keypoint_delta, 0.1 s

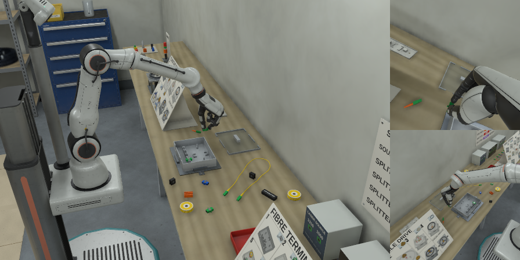R 26 862 1601, -23 97 10, 97 21 15, 0, tips 21 54 177, 22 84 178, 9 63 95, -14 59 84, -31 58 76. Base. Camera 952, -2 48 88, 100 4 0

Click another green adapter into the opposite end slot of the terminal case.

R466501461495499499495499500t501507498i501495498m500500500r500500500l501500500 B500500500
